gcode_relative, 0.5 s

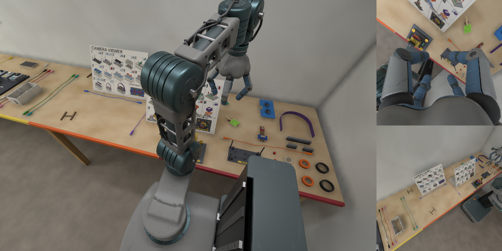R -51 -420 353, 0 1 -100, -100 8 0, 69, tips 0 -44 157, 44 0 158, 0 44 157, -44 0 158. Base. Head -74 50. Camera -40 89 749, 17 -61 -77, -96 -27 0

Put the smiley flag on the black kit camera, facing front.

G91 G1 X0.0 Y0.0 Z0.0 A0.0 B0.0 C0.0 S69.1
M100 (base) -82.1 -0.1 0.1
